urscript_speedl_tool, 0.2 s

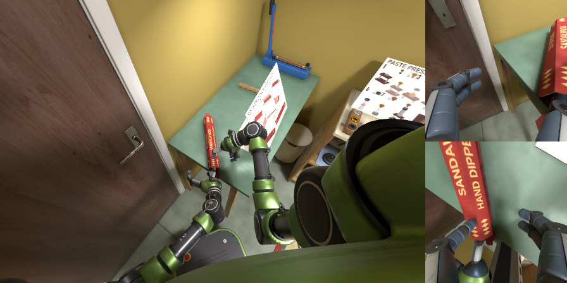R 52 788 414, -25 97 -2, 97 25 6, 73, tips 0 -44 146, 12 46 146, -12 46 146. L -80 804 346, -63 31 71, 78 30 55, 120, tips 0 104 126, 12 -33 147, -12 -33 147. Base. Head -20 57. Camera 1660, 0 84 54, 100 0 0

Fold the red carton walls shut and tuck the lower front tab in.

speedl(in_tool([0.002, 0.001, 0.000, -0.02, -0.01, 0.01]), a=5) # right
rq_move(102) # right
set_thumb([0.000, -0.016, 0.000]) # right
set_index([0.000, 0.000, 0.000]) # right
set_middle([0.000, 0.000, 0.000]) # right
speedl(in_tool([0.000, 0.000, 0.000, 0.00, 0.00, 0.00]), a=5) # left
rq_move(43) # left
set_thumb([0.000, 0.000, 0.000]) # left
set_index([0.000, 0.000, 0.000]) # left
set_middle([0.000, 0.000, 0.000]) # left
set_base([0.000, 0.000, 0.00])
set_head([0.00, 0.00])
